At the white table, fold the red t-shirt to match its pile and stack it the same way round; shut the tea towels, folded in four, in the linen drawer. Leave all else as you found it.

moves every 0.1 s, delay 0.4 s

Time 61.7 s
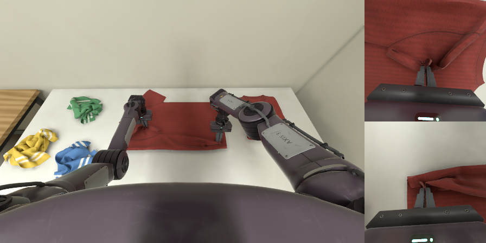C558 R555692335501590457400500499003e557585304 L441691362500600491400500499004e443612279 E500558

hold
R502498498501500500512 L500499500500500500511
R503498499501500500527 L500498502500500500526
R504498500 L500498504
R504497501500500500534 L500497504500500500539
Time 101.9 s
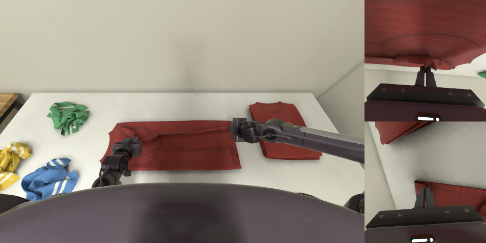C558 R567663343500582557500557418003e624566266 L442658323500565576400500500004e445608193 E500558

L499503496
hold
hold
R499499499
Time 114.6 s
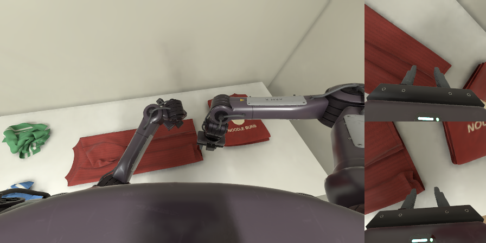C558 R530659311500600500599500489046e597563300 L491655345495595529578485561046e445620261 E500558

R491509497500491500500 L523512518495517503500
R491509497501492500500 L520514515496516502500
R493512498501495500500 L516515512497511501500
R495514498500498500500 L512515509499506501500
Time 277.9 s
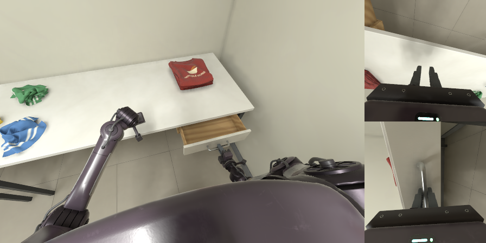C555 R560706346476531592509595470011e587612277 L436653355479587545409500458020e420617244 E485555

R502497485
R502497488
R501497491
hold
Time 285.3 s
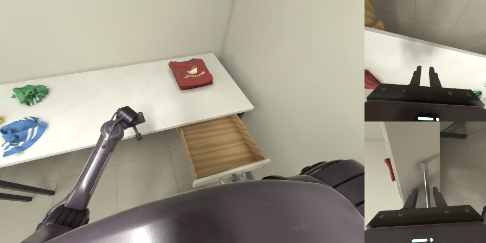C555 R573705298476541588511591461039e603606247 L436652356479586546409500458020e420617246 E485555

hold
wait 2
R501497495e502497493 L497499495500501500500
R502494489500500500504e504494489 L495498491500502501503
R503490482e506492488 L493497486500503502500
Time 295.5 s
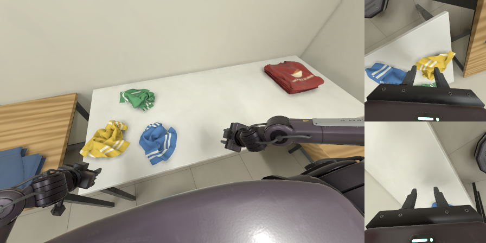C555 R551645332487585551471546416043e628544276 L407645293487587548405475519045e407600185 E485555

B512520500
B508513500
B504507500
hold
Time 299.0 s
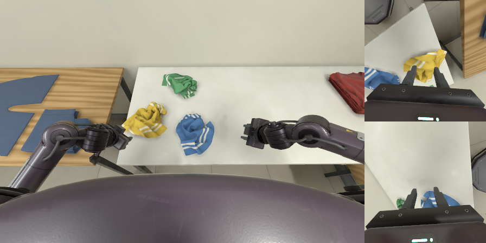C560 R572644321496588548479546414043e631555243 L436644316501589545418475551045e389598228 E500560

R496501507497484493500 L519502497496504502500e491473551
R496501507497484492500 L519502497496504501500e496473549
R495500507497484492500 L520501496496505501500e501475547
R495500507497484493500 L519501496496505502500e506477545
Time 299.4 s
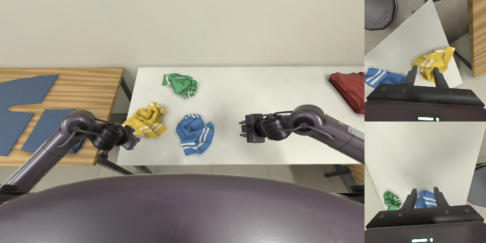C560 R570644325494591542507542410043e629568245 L445645315502592540423476559042e385595245 E500560

R495500507497484493500e491510519 L519501497497505502500e511479541
R495500507497484493500e493505521 L520501497497505501497e514481537
R495500507497484493500e493502522 L520501497496505501500e517484535
R495501507497484493500e493501522 L519501497496505502500e520487533
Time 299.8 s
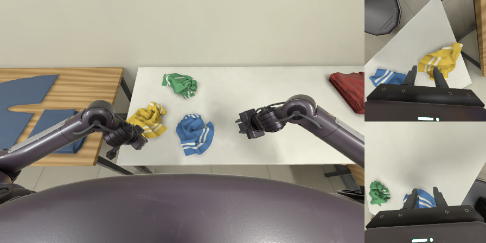C560 R568645328495593536534536413040e625578251 L454646314502594535427478565042e383584266 E500560

R495501507497484493500e492500523 L519501497496504502500e521489529
R494501506497484493500e492499522 L519501497497504502500e522490526
R493501506497483494500e493497520 L519502497497505502500e522491524
R492502506497483496500e494496518 L519502497496505502500e522492521
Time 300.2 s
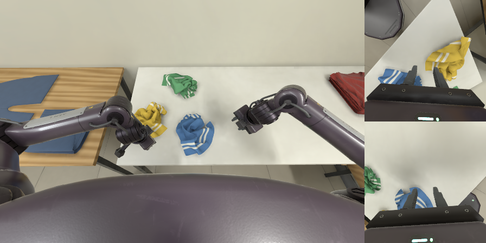C560 R566645332497595531558527423040e621580259 L462647314502596530433479571042e389575283 E500560

R491503506497483497500e494495516 L520502497496504501500e522492519
R490503506498483498500e494495516 L520503497497505501500e522491517
R489503506498483498500e494495516 L519504496497505501500e521490516
R489503505497482498500e492494517 L519504496496505500500e520489515
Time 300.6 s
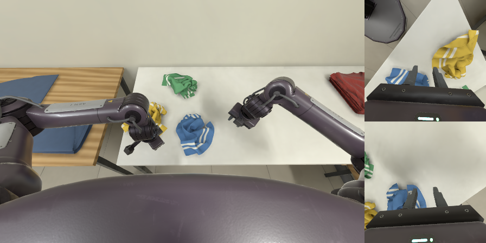C560 R563646335499597526578517440040e618579268 L471648313500597524438481576039e399571294 E500560

R489503505497482498500e491494518 L518504496496506500500e520489512
R489504505497483498500e491494517 L518505496497506500500e521490512
R489504505497483498500e490493518 L518505496497505500500e522490511
R489503506498482497500e489492518 L518505496496505501500e523490511
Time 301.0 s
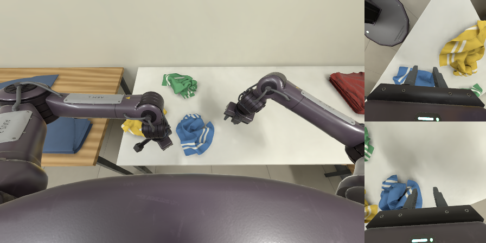C560 R559648338497598521592511462040e616577275 L480650312500598519444484582039e409567302 E500560

R489503506498482497500e488492518 L518505495496506501500e523490510
R489503505497483498500e488491518 L518505495497506500500e522490508
R489503505497483498500e487491518 L517505496497505500500e520495506
R489503505498482498500e485490519 L517505496496505500500
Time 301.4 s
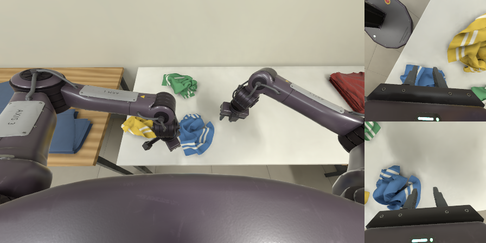C560 R555650341495599515599507488040e612574282 L488652310501599514452488587039e418562308 E500560

R489504505497482497500e484490519 L518506495496505500500
R489503505497483497500e482490519 L518507496497506500500
R489503506497483498500e482488518 L516509496496506500500
R490504506498483498500e481490517 L513511496496505500500
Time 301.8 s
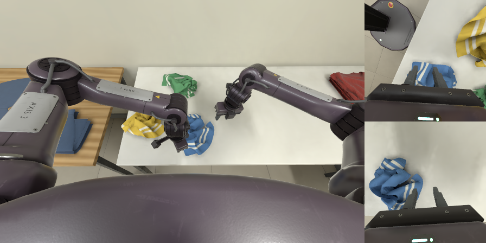C560 R550652344495599510599503515040e607570289 L496655309500600508459493591039e428559311 E500560

R490506505498482498500e481494515 L510514497498503500500
R491509503497483498500e481501512 L507516498
R493515502498489498500e482508509 L503515498
R495521501500495499500e486510506 L500513499
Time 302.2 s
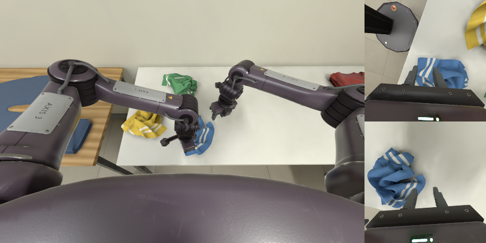C560 R546654347497600504591501541040e600565297 L504658308500600502467498595039e436561312 E500560

R497519500 L499510499
R499515499500500500500 L500507498
R499507499
L499500499
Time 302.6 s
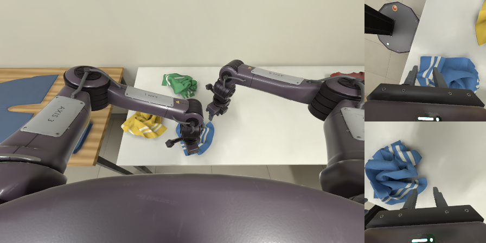C560 R543659349500600500579500561040e593564302 L508665307500600500470500595039e441565312 E500560

R499499499
hold
hold
hold
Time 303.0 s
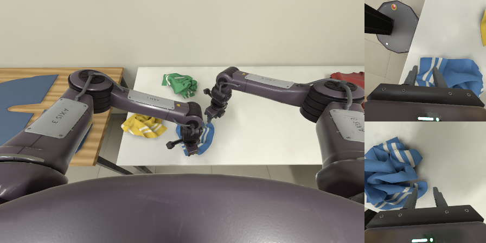C560 R542666349500600500578500562040e591567302 L508668307500600500470500595039e442567311 E500560

R500501499 L499501499
R500503499 L499503499
R500506499 L500505499
R500508499 L500506498
R501510499 L500508498
R501511499 L499510498
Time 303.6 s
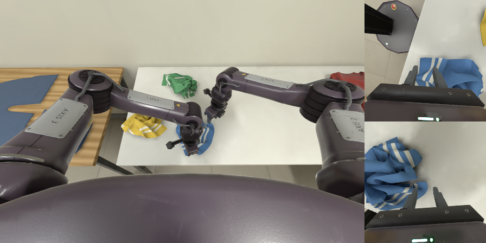C560 R542666349500600500578500562040e591567302 L508669307500600500470500595039e442567311 E500560

R501512499 L499511498
R500512499 L499510498
R499512499 L500510498
R499512499 L500510498
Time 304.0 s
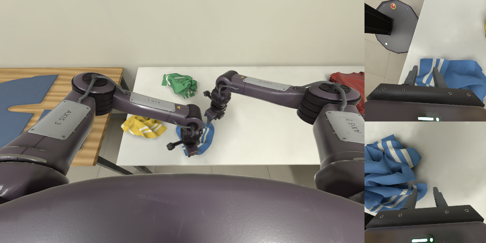C560 R543670349500600500578500562040e590569302 L508672307500600500470500595039e442569311 E500560

R499511498 L499509499
R499509499 L499507499
R500506499 L499505499
R500503499 L499504499
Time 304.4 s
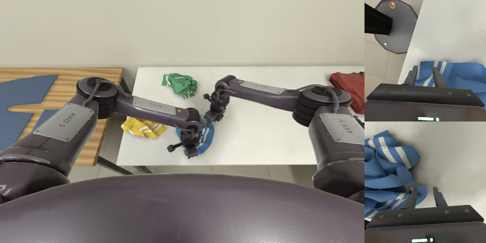C560 R543676349500600500578500562040e588572302 L508677306500600500470500595039e443572310 E500560

R499501499
hold
hold
R499500499500500500495 L499501499500500500495
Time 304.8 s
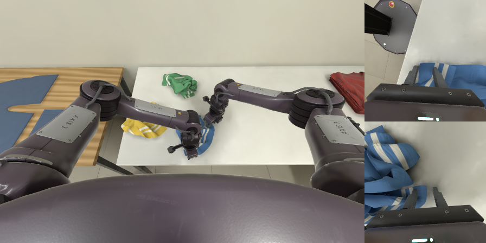C560 R543680349500600500578500562040e587574302 L508680306500600500470500595039e444574309 E500560

hold
hold
hold
hold
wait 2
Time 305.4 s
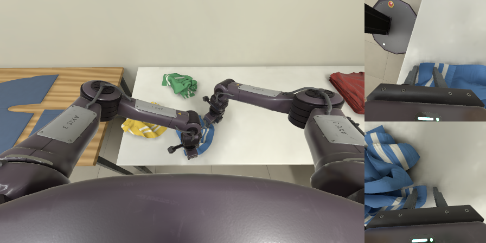C560 R543680350500600500578500562040e587574302 L508680306500600501470499595039e444574309 E500560

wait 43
R500500499500500500495 L499501499499500500495
R499500498 L499501500
R498500498500500499491 L499501501500500500490
R498500498 L498501501
R498500498501500500496 L498501501499500500492
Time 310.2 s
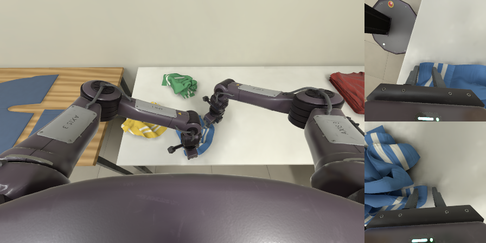C560 R543680350500600500578500562035e587574302 L508680306500600501470499595034e444574309 E500560

R498500497 L498501501
R498501497500500500495 L498501501500500500496
R498501498 L498501501
R498500498500500500496 L498501501500500499496
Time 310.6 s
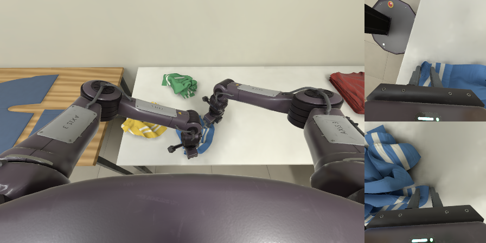C560 R542680349500600500578500562022e586574303 L508680307500600501470499595021e444574309 E500560

R497500497 L498501502
R498501498500500499496 L498501502500500500497
R498501498
R498500498500500500497 L498501501500500500497
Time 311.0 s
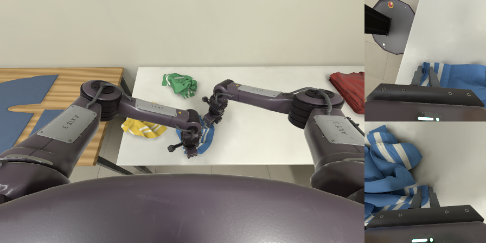C560 R542680349500600500578500562013e587574302 L508680308500600500470500595013e444574309 E500560

R498501497
R498501497500500500495 L498501501e502497501
R497500497 L498501502
L498501502
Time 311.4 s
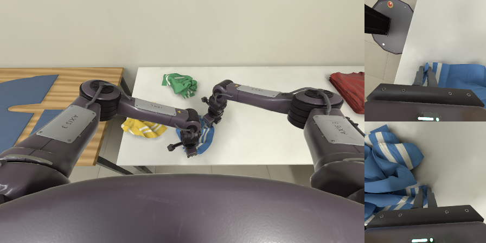C560 R541680348500600500578500562004e586574303 L508680309500600500470500595004e444574309 E500560

R498501497
R498500497 L498501501
R498500498 L498501501
hold
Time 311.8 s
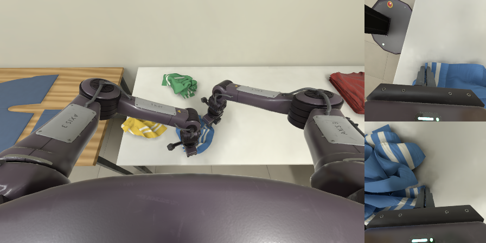C560 R540680348500600500578500562001e586574302 L508680309500600500470500595003e444573310 E500560

hold
R499498499 L498499500
R499496499 L498496500
R499492499 L499492500500500500495
R499489498 L499489499
